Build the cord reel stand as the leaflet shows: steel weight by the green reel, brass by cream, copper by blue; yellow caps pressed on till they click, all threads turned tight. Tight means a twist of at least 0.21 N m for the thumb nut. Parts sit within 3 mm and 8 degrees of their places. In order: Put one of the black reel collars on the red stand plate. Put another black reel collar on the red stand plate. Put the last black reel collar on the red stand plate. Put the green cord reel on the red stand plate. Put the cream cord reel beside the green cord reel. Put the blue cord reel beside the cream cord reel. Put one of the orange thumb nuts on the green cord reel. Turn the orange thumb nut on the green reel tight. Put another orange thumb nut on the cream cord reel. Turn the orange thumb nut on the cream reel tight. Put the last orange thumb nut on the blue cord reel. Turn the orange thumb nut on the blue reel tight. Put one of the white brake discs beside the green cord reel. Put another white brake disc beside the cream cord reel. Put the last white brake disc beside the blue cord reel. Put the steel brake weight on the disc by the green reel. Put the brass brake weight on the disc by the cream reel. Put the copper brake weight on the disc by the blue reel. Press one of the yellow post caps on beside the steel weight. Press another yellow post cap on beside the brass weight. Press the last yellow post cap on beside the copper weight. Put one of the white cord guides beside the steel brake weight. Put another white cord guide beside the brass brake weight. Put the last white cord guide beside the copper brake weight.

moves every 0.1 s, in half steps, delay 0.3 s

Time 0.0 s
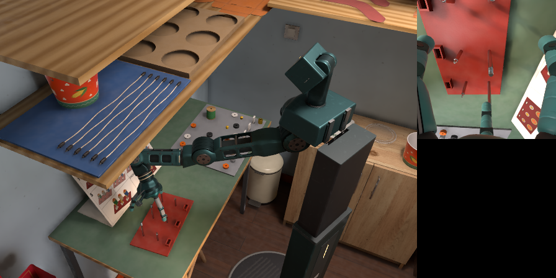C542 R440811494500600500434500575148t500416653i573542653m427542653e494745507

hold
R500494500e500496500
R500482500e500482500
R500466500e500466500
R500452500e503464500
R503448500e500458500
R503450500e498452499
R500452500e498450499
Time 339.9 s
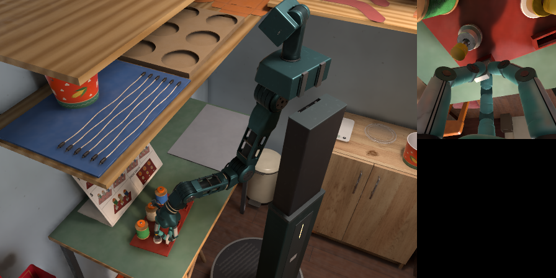C542 R459825466496599488597506522005t500489652i509505652m491505652e532776514

R500506500t499509495i496495497m508491494
Rt499508496i496495497m508491494
Rt499509496i495494497m510490493
R500502500t499510495i493493496m511489492
Rt500505497i497497498m506494496
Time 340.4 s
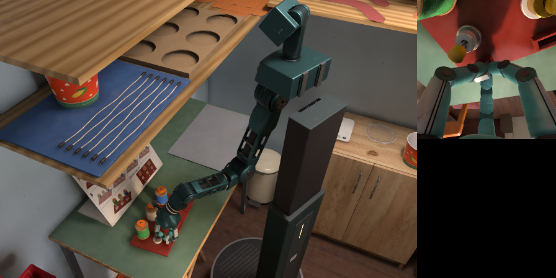C542 R459827466496599488597506522005t500489652i509505652m491505652e533776514

Rt500500499i501500500m500500501
R500500500t500499500m499501500
R500498500t500499500i502501500m499501500
Rt500498500i502501500m498501499
Rt500497500i503502500m498501500
Rt500492500i506504500m493504500
hold
Rt500496500
Ri502501501
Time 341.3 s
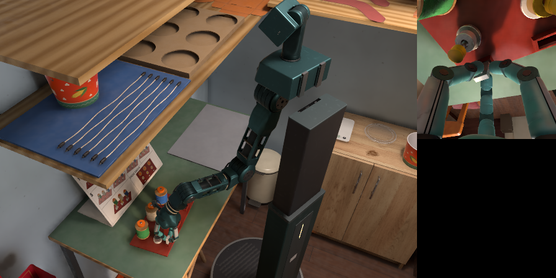C542 R459827466496599488597506522011t500486652i512507652m488507652e533776514

R500488500
R500468500i501501500
R505450511500504500500
R515438531501516498500
R528446550502526497500
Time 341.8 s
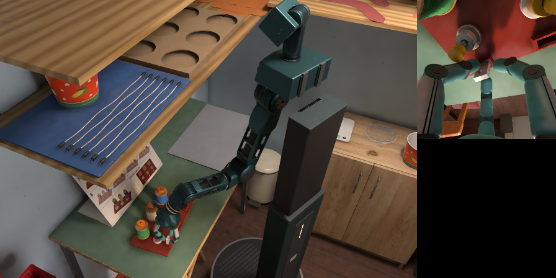C542 R459826466496599488597506521024t500480652i517510653m482510653e533776514

R536464563502532494500
R539480570502536494500
R537490571502538494500
R537496571504538495500
R537498571504538495500
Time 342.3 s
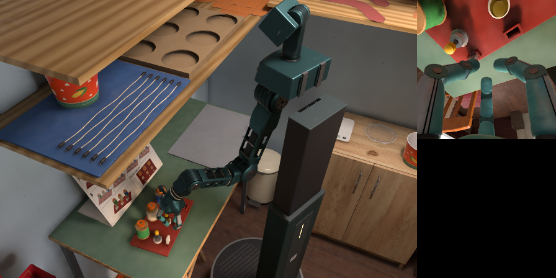C542 R464813475496599490600505505025t500480652i518510652m482510653e536777516

R537500571504538495500
R537502571504536495500
R539502570504536495500
R539502570504538495500
R537504571504538495500
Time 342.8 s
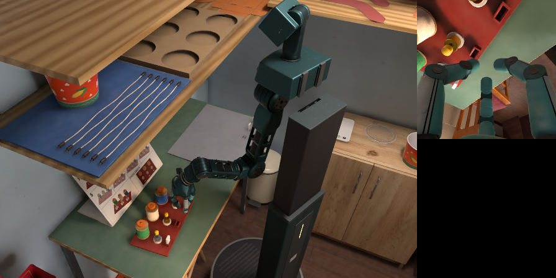C542 R473811492496600492597501474025t500480652i518510652m482510653e545780524

R537504571504536495500
R539502570505536496500
R539502570504536498500
R537504571504536498500
R537504571504538498500
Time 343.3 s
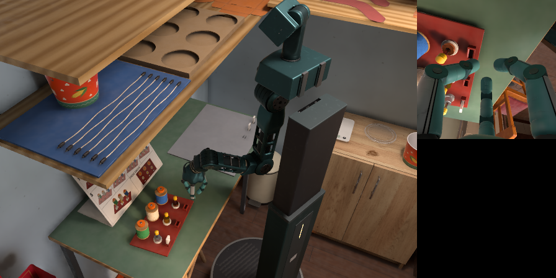C542 R484812513498600495580499440025t500480652i518510652m482510653e555781529

R536502570504538498500
R537502569504536498500
R539502570504536498500
R537502571504536498500
R537504571501538498500
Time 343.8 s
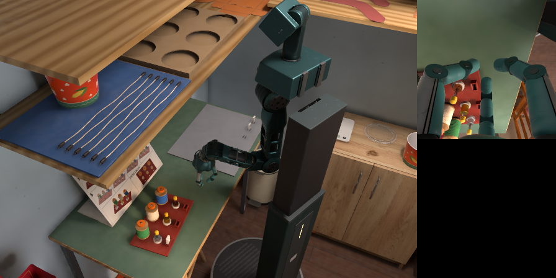C542 R494812532499600498555499416025t500480652i518510652m482510653e564780531

R536504570501538498500
R536502570501536498500
R536502570503536500500
R537502571503536500500
R537504571503536500500
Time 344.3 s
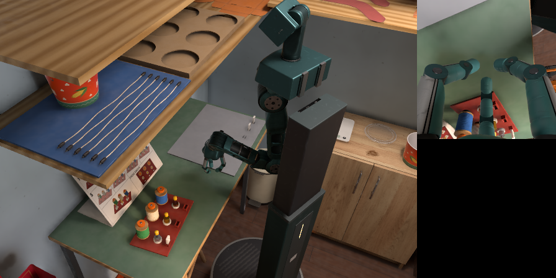C542 R505813551500600499523499403025t500480652i518510652m482510653e570780528

R537502571500538500500
R537502571501538498500
R535502572503536500500
R535502572503536500500
R537502571501536498500
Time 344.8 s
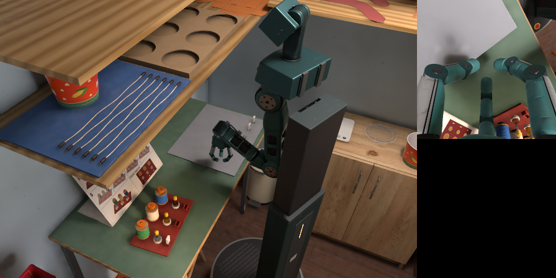C542 R515814570499600499489499401025t500480652i518510652m482510653e567780524

R537502571501536498500
R536502573501538498500
R535502572501538498500
R535502572501536498500
R537502571501536498500
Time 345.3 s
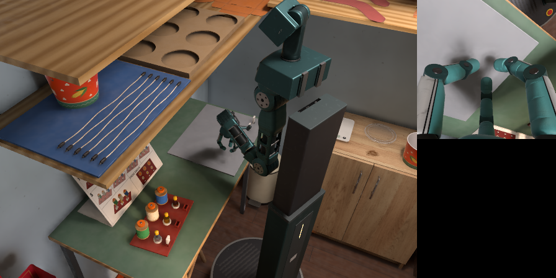C542 R525814589499600499456499410025t500480652i518510652m482510653e558781527

R537502571501538498500
R537502571501538498500
R537502571501536498500
R537502571501536498500
R536502570503536500500
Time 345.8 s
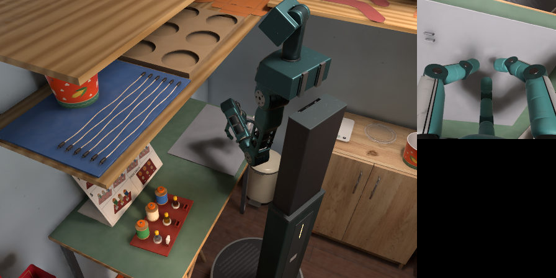C542 R535815608500600499428499431025t500480652i518510652m482510653e550780541

R537504571503538500500
R539504570501538498500
R539504570500536500500
R535506567500534500500
R530510561501532498500
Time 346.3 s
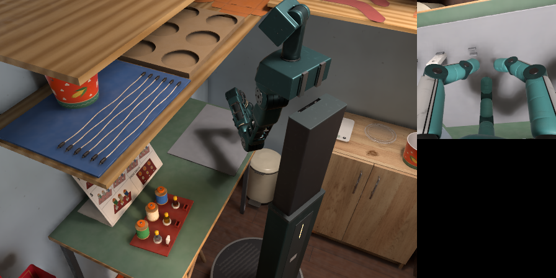C542 R545816628500600500409500459025t500480652i518510652m482510653e547775559

R523510546501524498500
R515510528502514501500
R508508513502508501500
hold
hold
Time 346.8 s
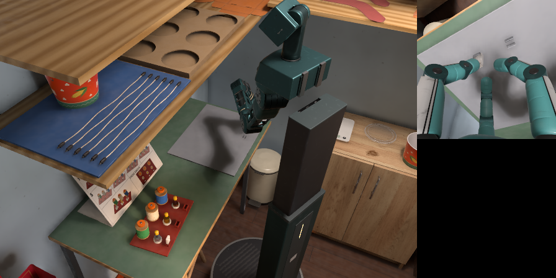C542 R554818644500600500401500488025t500480652i518510652m482510653e548766577

hold
hold
R499500502
R499502502
R499512502
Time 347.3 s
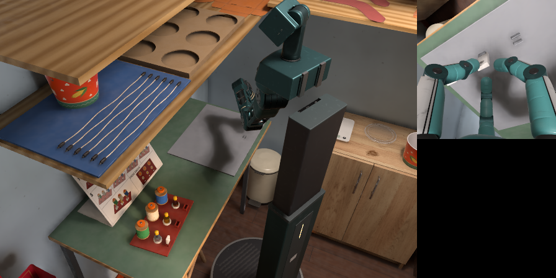C542 R555819646500600500400500492025t500480652i518510652m482510653e548765579

R500524503
R500528503
R500526500
R500522500
R500516500
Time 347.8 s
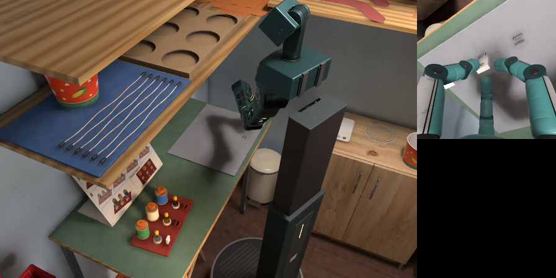C542 R555823646500600500400500491025t500480652i518510652m482510653e548764579

hold
R500502500
hold
hold
Rt500504500i496498500m505497499
Rm505497499
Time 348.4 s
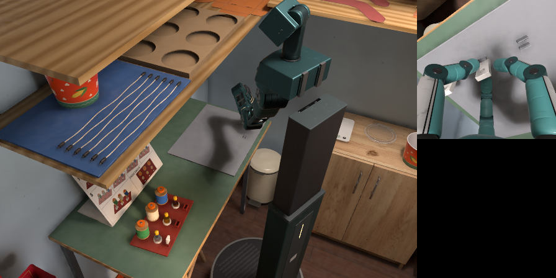C542 R555827646500600500400500491025t500480652i518510652m482510653e548764580

Rt500504500i496498500m504497500
Rt500504500i496498500m504498500
Rt500504500i496498500m503498500
Rt500504500i496498500m504498500
Rt500504500i496498500m504498500
Rt500499500i499500500m501500500
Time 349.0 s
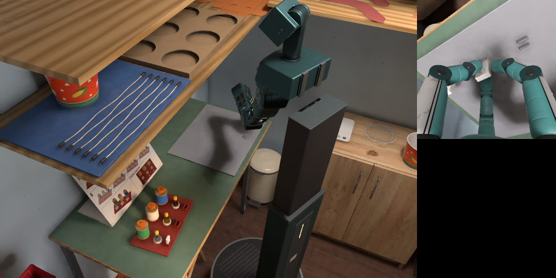C542 R555827646500600500400500491014t500485652i514508652m487507652e548764580

Rt500503498i495497497m504498497
Rt500507496i491495494m509495494
Rt500510495i489493493m511493493
Rt500506497i493496496m508495496
hold
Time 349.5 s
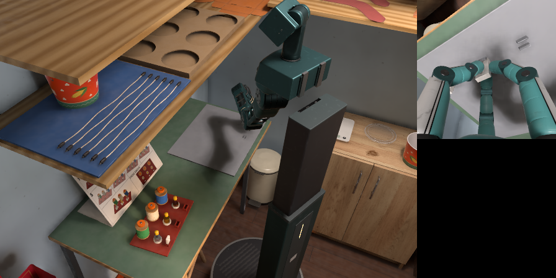C542 R555827646500600500400500491008t500487652i511506652m490506652e548764580

hold
hold
R496482495500498500500
R492466487500492500500
R482470467500480500500
R470482446500468500500t500506497i493495496m508495495
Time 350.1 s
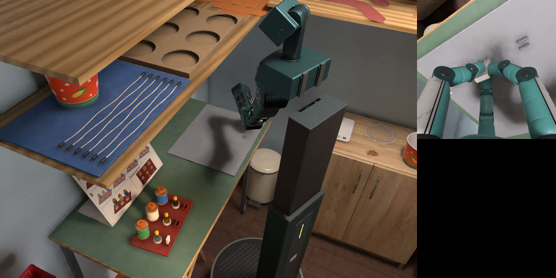C542 R555827646500600500400500491005t500489651i509505651m491505652e548764580

R464490434498464499500
R465492435498464499500t500507497i491495495m509494494
R465496435500462500500t500508496i490494494m511493493
R465498435500462500500t500509496i490493494m511493493
R465498435500462500500m511493493
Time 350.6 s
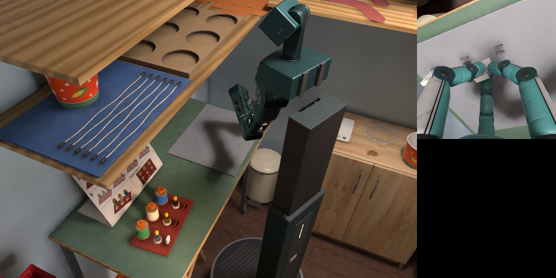C542 R549821636500600500404500471005t500489651i509505651m491505652e547772567

R464498437499462502500m511493493
R464500437499462502500
R464500437500464500500t500507496i492495495m509494494
R464500437500464500500t500506497i493495496m508494495
R466500438499462502500i493495496m508494495
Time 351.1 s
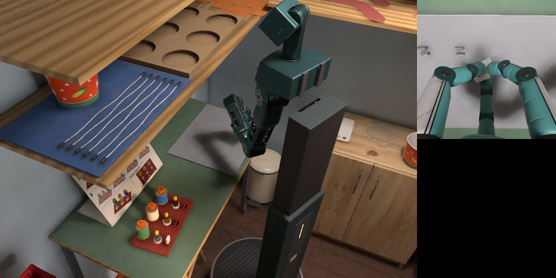C542 R540820619500600501420501440004t500489652i509505651m491505651e549778549

R467500437499462502500i494496497m507495496
R465500435499464502500t500506497i494496497m507495496
R464498437499464502500i492495496m508494495
R464498437500462500500t500508496i491494495m510493494
R467500437500462500500t500509495i490493493m511492492
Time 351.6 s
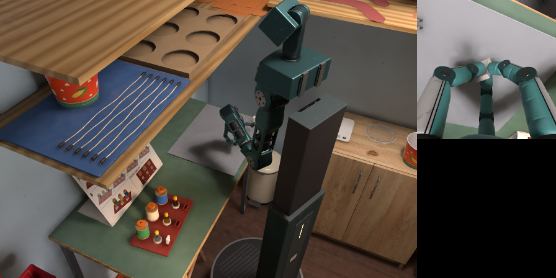C542 R530820602500600501445501416005t500489652i509505651m491505651e554781533

R467500437497464500500m511492492
R464500437497464500500i490493494m511492493
R464500437499462502500i490494494m511492493
R464498437499462502500m511492493
R464498437499464502500m511492493
